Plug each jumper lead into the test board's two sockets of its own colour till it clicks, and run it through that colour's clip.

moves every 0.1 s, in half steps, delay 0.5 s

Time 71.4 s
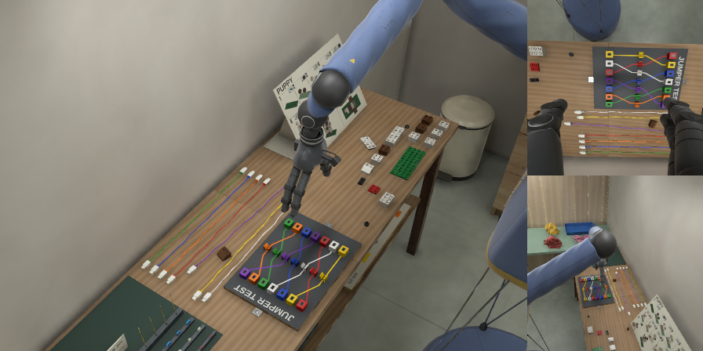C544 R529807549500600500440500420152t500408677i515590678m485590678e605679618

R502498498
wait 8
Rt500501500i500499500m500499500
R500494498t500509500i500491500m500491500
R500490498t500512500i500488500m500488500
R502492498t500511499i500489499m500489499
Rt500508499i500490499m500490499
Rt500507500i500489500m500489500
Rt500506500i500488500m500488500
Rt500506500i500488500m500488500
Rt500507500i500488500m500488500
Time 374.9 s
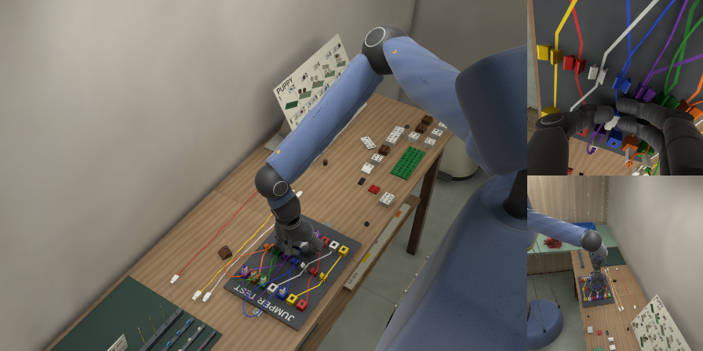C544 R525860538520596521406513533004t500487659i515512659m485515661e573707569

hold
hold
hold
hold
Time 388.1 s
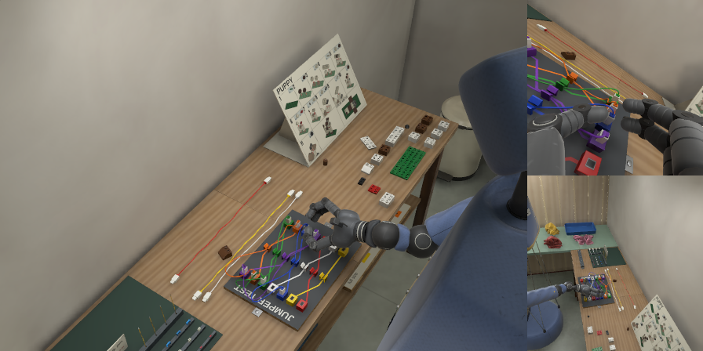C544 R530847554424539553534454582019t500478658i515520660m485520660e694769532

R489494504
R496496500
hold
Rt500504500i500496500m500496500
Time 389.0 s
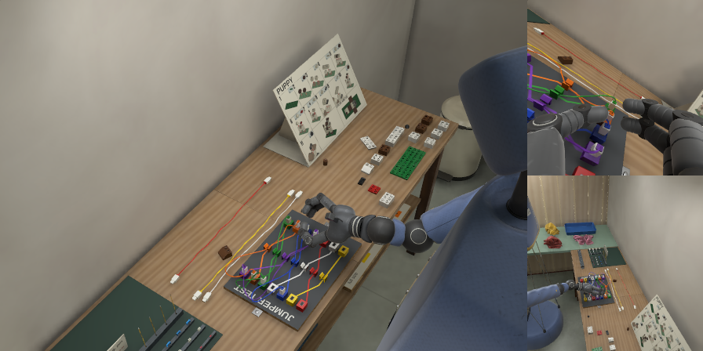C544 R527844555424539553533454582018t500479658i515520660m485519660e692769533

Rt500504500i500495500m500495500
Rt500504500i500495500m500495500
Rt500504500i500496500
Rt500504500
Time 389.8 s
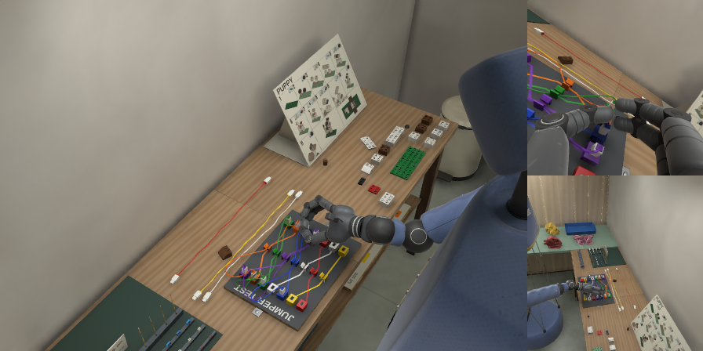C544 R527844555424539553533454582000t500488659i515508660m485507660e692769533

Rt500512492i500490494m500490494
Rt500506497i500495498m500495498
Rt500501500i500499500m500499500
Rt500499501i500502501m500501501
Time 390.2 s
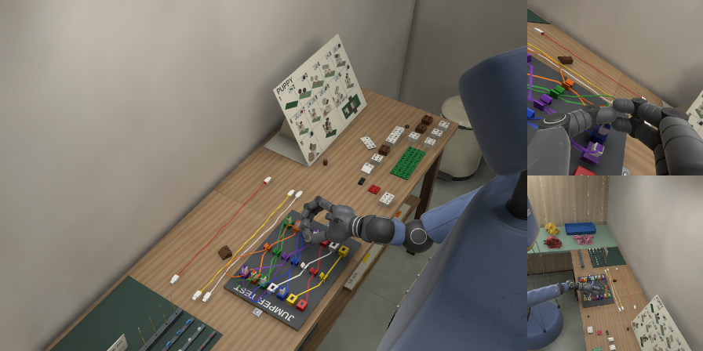C544 R527844555424539553533454582000t500493656i515504658m485504658e692769533

Rt500496501i500504501m500504501
Rt500497501m500503501
hold
Rt500503499i500498499m500498499
R501504498t500510494i500492495m500492495
R499512497t500516490i500486492m500487492
R500514496i500488493
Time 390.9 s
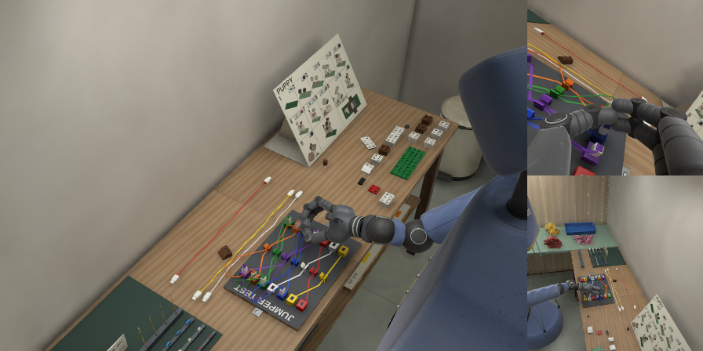C544 R527844555424539553533454582000t500491657i515505659m485505659e692769533

R501512498t500508495i500492496m500492496
Rt500508495i500491496m500490496
R498506499t500512491i500488493m500487493
R497508501i500487493
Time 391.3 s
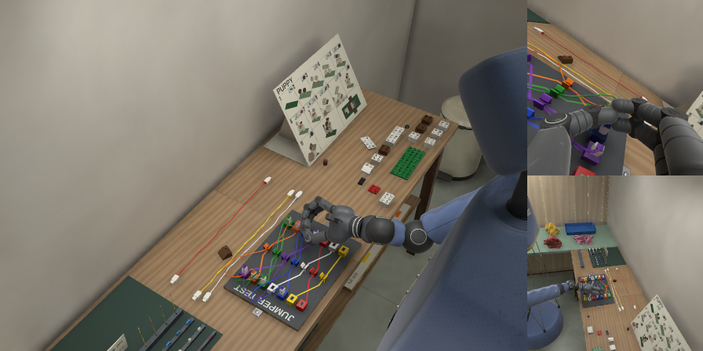C544 R527845555424539552533454582000t500494655i515504658m485504658e692770533

R497508501t500513492m500486493
R500512500t500513492
R502516496
R502516495t500513491i500487492
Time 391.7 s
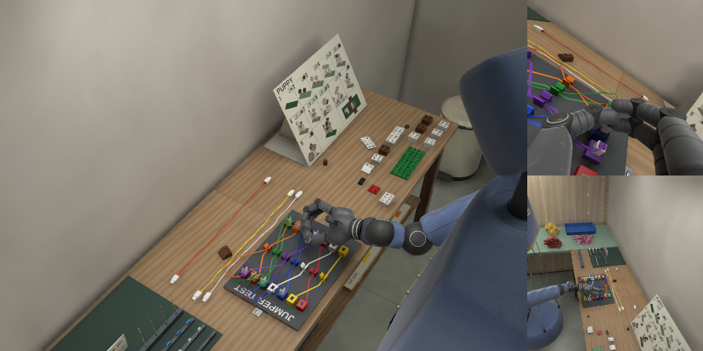C544 R526846555424539553533454582000t500495655i515503658m485504658e692771533

R502518495
hold
R502516496
hold
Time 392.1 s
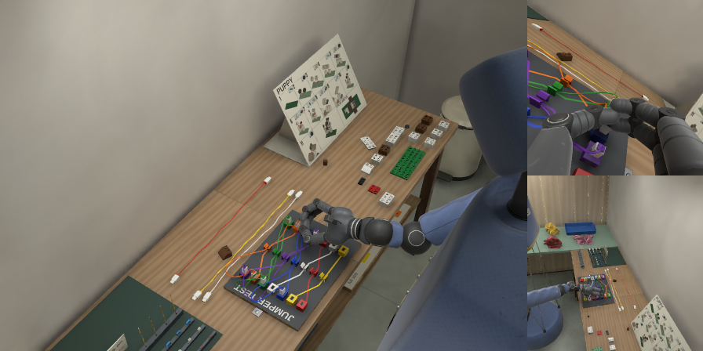C544 R526847556424539553534454582000t500496655i515503658m485504658e691771532

hold
hold
R502502496e499492506
R502490496
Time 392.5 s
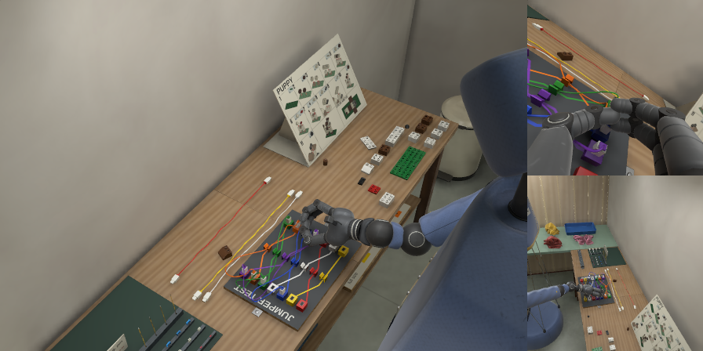C544 R526847556424539553533454582000t500496655i515503658m485504658e691771532

R504486495499500502500t500507495i500494496m500493496
R511486490t500500499i500501499m500501499
R515494487t500486503i500514501m500514501
R514502489t500484504i500515501m500514501
R508504492i500514502m500514502
R503500497t500493500m500508501
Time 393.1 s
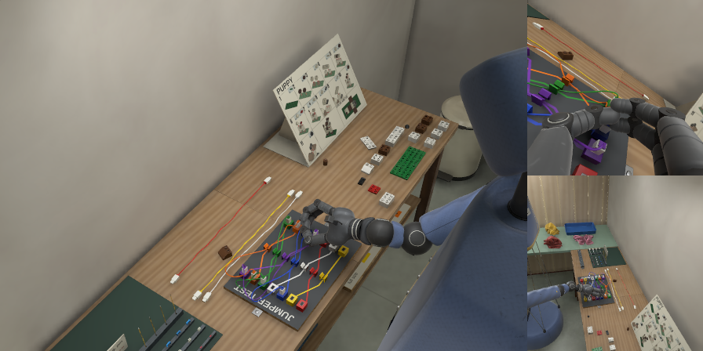C544 R527847556425539552533454582000t500495656i515503658m485503658e692770533

hold
Rt500499499
Ri500501500
Re494488515
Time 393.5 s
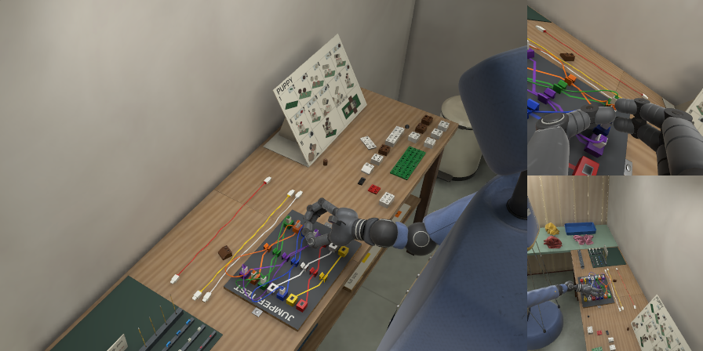C544 R529846554424539552533454582009t500483659i515515659m485514659e693769533

Re486480527
Re483476529
Re483476529
Re481476529
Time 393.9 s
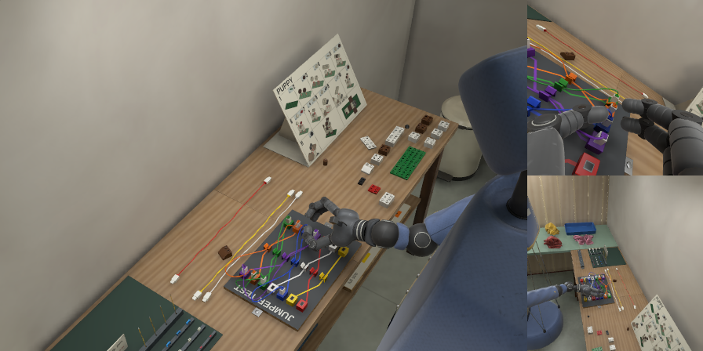C544 R530846554424539552534454582019t500478658i515519660m485520660e693769533

Re482476527
Re482478525
Re482478525
Re480478526
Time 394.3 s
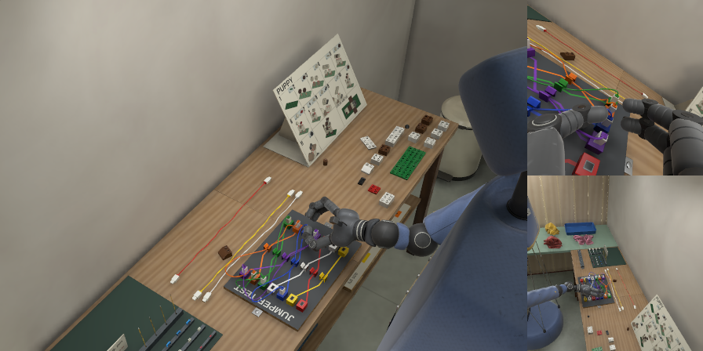C544 R529846554424539552534454582019t500478658i515520660m485520660e690765538

Re481478524
Re481480522
Re480480522
Re479480523
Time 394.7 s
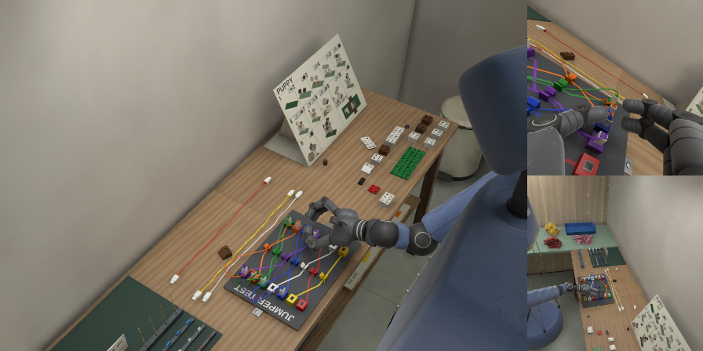C544 R530847554424539552534454582019t500478658i515520660m485520660e685761544

Re477480523
Re478480521
Re478480521
Re476482520
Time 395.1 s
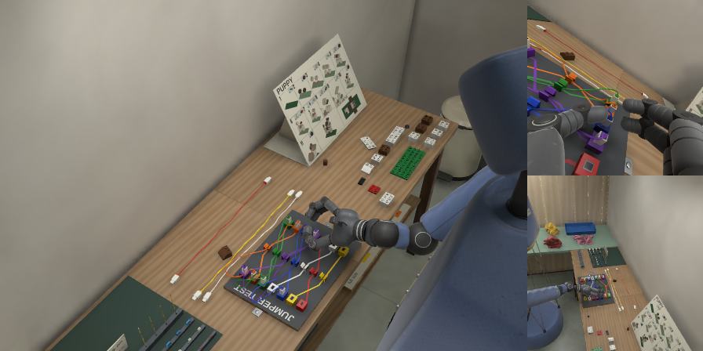C544 R530847554424539552534454582019t500478658i515520660m485520660e681757549

Re476480520
Re476480520
Re474482519
Re474482519
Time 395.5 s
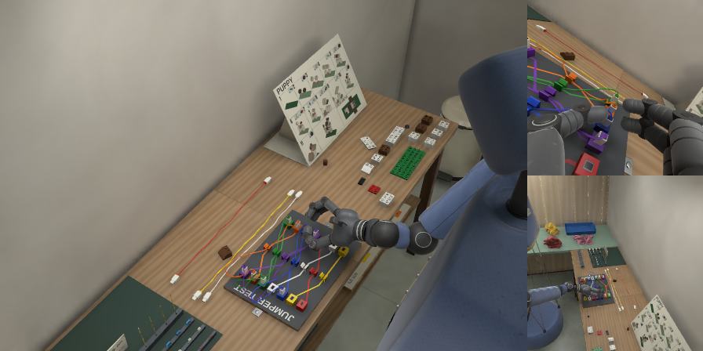C544 R530847554424539552533454582019t500478658i515520660m485520660e676753553

Re474480519
Re472480518
Re470480518
Re470480518
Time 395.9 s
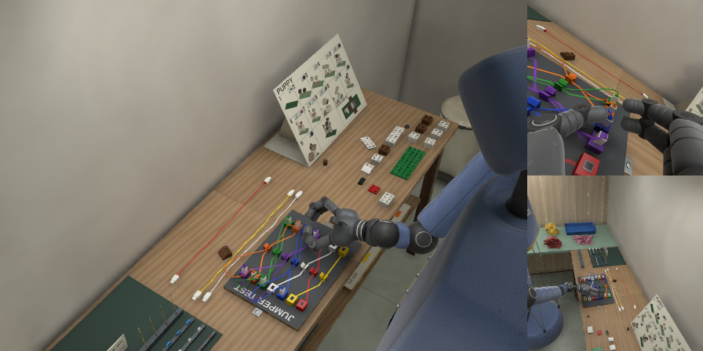C544 R530847554424539552533454583019t500478658i515520660m485520660e670749557

Re468482519
Re466482518
Re466480518
Re464480517
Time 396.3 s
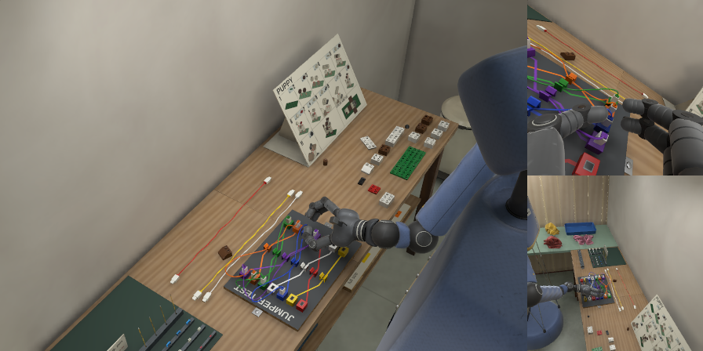C544 R530847554424539552533454583019t500478658i515520660m485520660e664745561

Re462482516
R501496498e460480515
Re459480514
Re454480515
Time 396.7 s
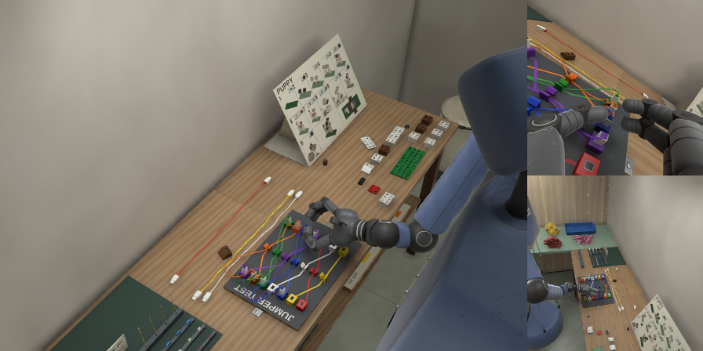C544 R530847554424539552533455583019t500478658i515520660m485520660e656742565

Re452482514
Re450482513
hold
Re483494503
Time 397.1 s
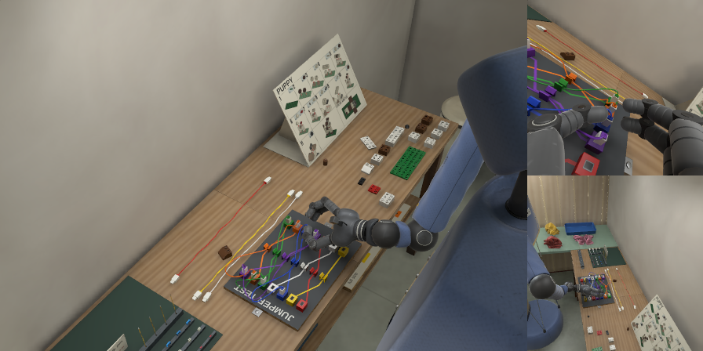C544 R530846554424539552533455583019t500478658i515520660m485520660e648738569

R501496498
hold
hold
hold
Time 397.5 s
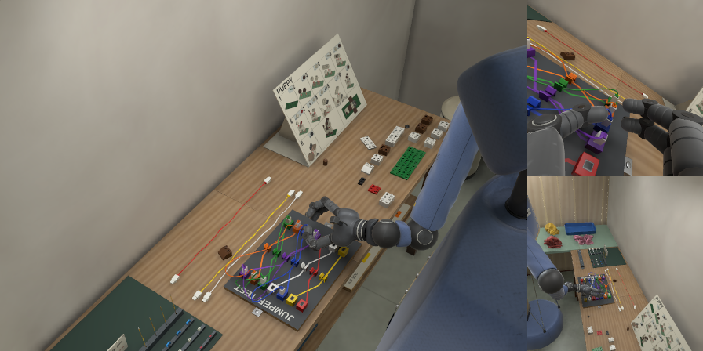C544 R529847554424539552533455583019t500478658i515520660m485520660e639734571

Re522508494
Re544516489
Re552516486
Re563520482
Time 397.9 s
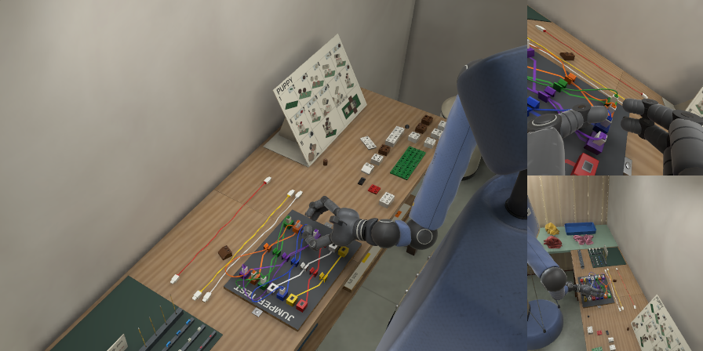C544 R530846554424539552533455583019t500478658i515520660m485520660e638734571

R503498497e556518483
Re546516485
Re547516483
Re545516483
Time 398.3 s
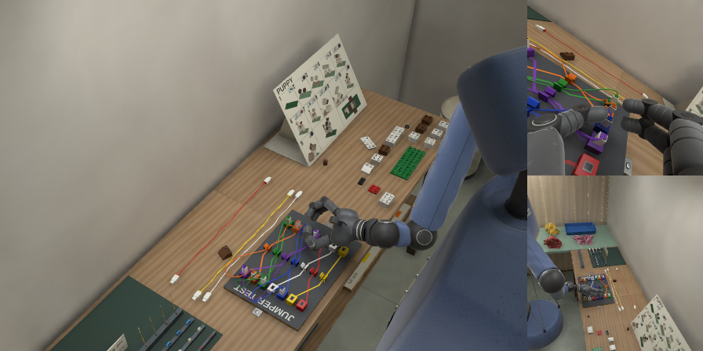C544 R529846554424539552534454582019t500478658i515520660m485520660e643736570

Re540514483
Re540514483
Re536514483
Re537516481
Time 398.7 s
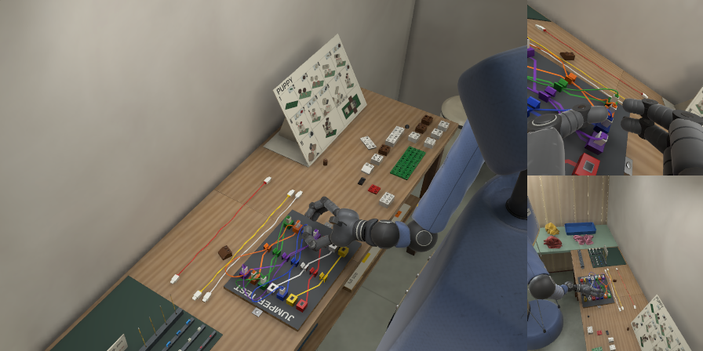C544 R529847554425539553534454582019t500478658i515520660m485520660e654741566

Re535516480
Re532516481
R500498496e531514483
Re532514481
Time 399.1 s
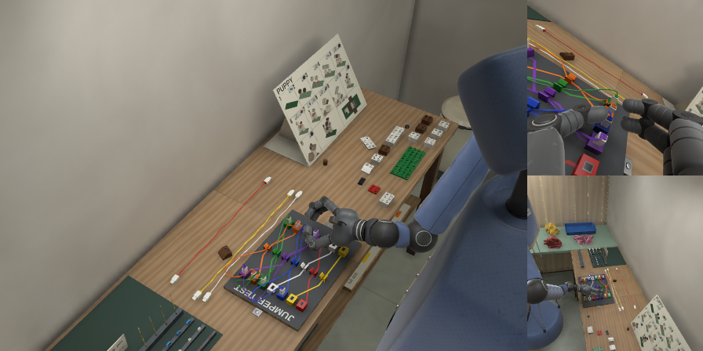C544 R529847554424539552534454582019t500478658i515520660m485520660e662745562

Re530514481
Re529514480
Re528514482
hold
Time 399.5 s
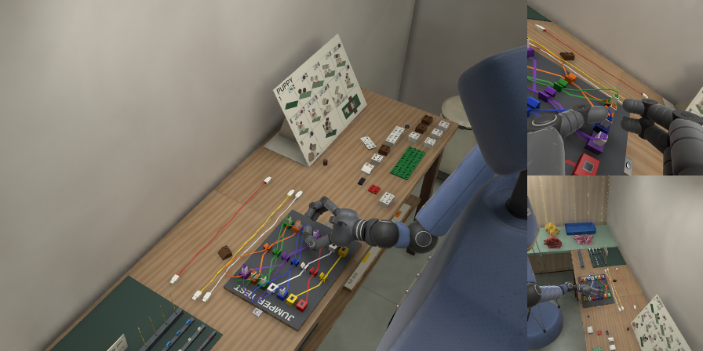C544 R529847554424539552534454582019t500478658i515520660m485520660e669748559

hold
hold
hold
R504470495
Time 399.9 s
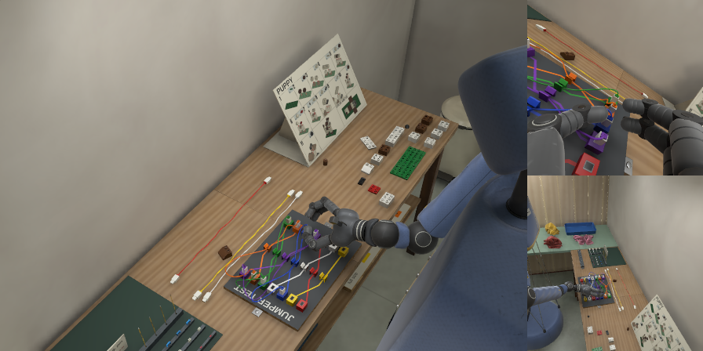C544 R529846554424539552534454582019t500478658i515520660m485520660e674752554

R505446498502498496500
R499454513505492478500
R490472528508486462500
R486482537509482454500
R487492538509478454500
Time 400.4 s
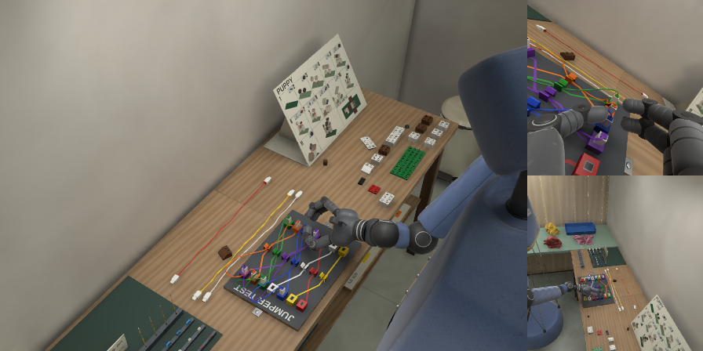C544 R529846554424539552533454583019t500478658i515520660m485520660e676751554

R488498536506478457500
R488500536505478459500
R488500536503478458500e464456528
R486502537502474457500
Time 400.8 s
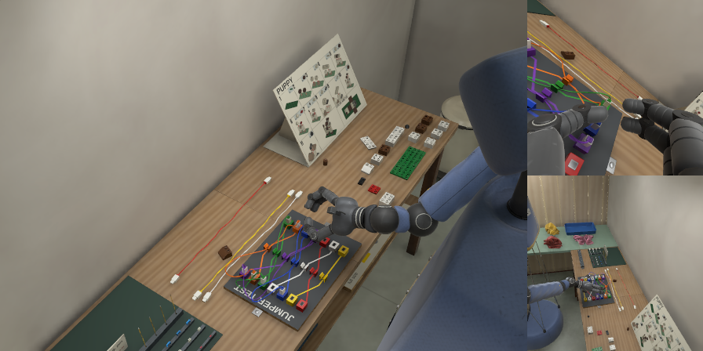C544 R529838558429550549518446582019t500478658i515520660m485520660e679739558

R483500538502472457500
R485502539502470457500
R482504545499466453500
R477506553496456446500
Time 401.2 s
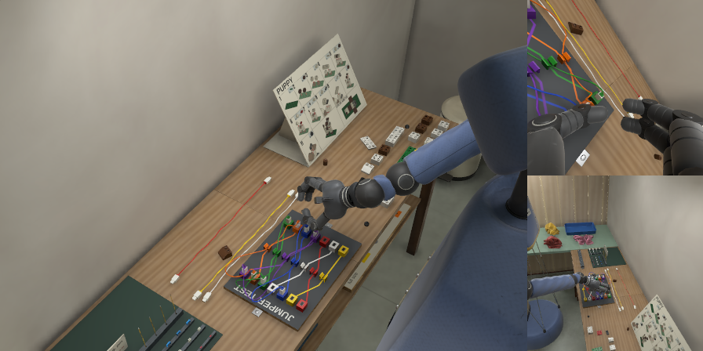C544 R526839566440568543487439578019t500478658i515520660m485520660e674729563

R473506560492450439500e357476537
R472506562489446441500e347480530
R473506560486446443500e341492519
R478520549483452453500e345504508
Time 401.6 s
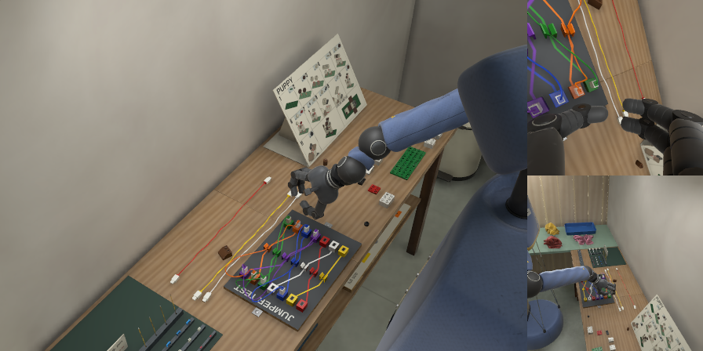C544 R524841575455583533453447570019t500478658i515520660m485520660e661724569

R479538539483460464500e358510499
R488550523488474477500
R493550506
R499536497502498496500
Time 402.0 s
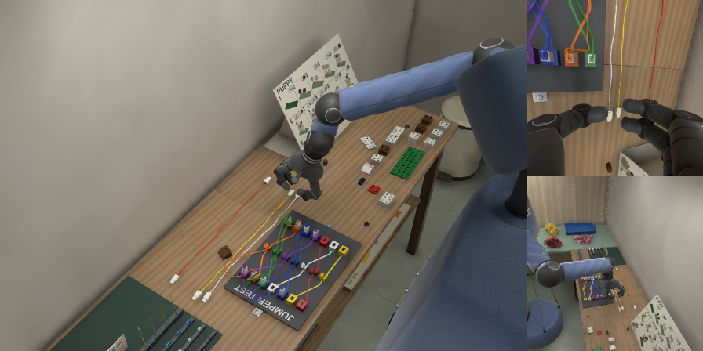C544 R520844588483597516414477546019t500478658i515520660m485520660e632720575

R502514496
R499500497502500501500
hold
hold
